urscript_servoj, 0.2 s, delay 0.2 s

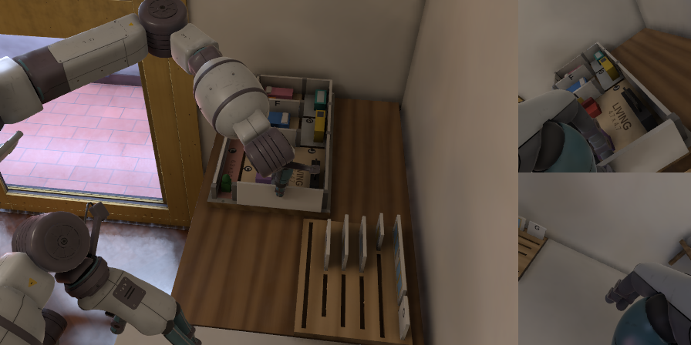R joints 124 43 -76 127 62 -98 81, 651 -74 250, 0 -1 -100, 100 -5 0, 119, tips 21 -14 152, 30 130 154, 6 130 155. L joints 133 61 -111 102 69 -108 140, 692 483 82, -2 1 -100, 20 -98 -2, 2, tips 22 -45 153, 30 -68 154, 6 -69 154. Torso joints 356. Base. Camera 947 -425 1042, -23 68 -70, 95 33 0
servoj([2.1567, 0.7564, -1.3237, 2.2145, 1.0828, -1.7077, 1.4134]) # right
rq_move(0) # right
set_thumb([0.021, -0.014, 0.152]) # right
set_index([0.030, 0.130, 0.154]) # right
set_middle([0.006, 0.130, 0.155]) # right
servoj([2.3154, 1.0628, -1.9315, 1.7851, 1.2127, -1.8836, 2.4516]) # left
rq_move(250) # left
set_thumb([0.022, -0.045, 0.153]) # left
set_index([0.030, -0.068, 0.154]) # left
set_middle([0.006, -0.069, 0.154]) # left
set_torso([0.356])
set_base([0.000, 0.000, 0.0000])

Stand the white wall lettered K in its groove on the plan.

servoj([2.3147, 1.0841, -1.9324, 1.8022, 1.1924, -1.8664, 2.4252]) # left
rq_move(255) # left
set_thumb([0.024, -0.068, 0.144]) # left
set_index([0.029, -0.054, 0.148]) # left
set_middle([0.006, -0.062, 0.151]) # left
set_base([0.000, 0.000, -0.0002])
